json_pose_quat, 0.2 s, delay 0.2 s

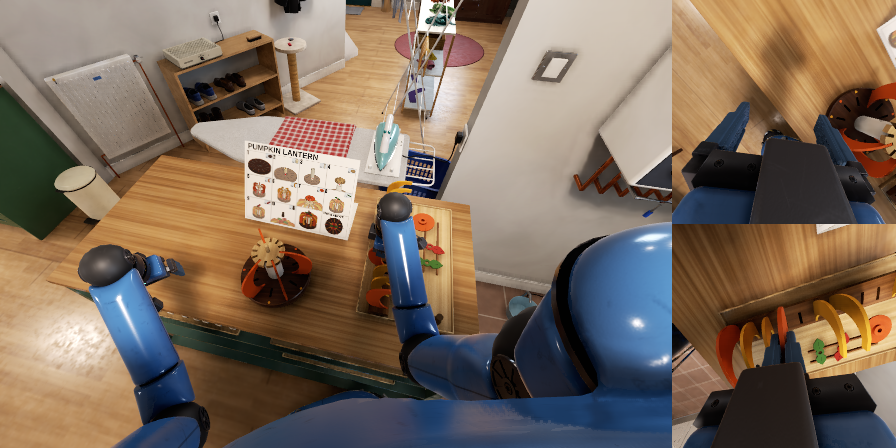R 476 -282 1030, 9 -4 -100, 80 -59 10, 9. L 536 312 1089, 37 8 -93, 21 -98 0, 94. Base. Camera 101 -23 1740, 58 -18 -80, -30 -95 0
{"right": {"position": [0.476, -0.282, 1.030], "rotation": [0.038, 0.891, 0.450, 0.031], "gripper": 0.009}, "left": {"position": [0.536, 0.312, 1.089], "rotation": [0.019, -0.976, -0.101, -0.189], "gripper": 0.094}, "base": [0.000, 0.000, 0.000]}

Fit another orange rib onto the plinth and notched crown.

{"right": {"position": [0.531, -0.201, 1.041], "rotation": [0.024, 0.983, 0.172, 0.054], "gripper": 0.000}, "left": {"position": [0.537, 0.313, 1.089]}}
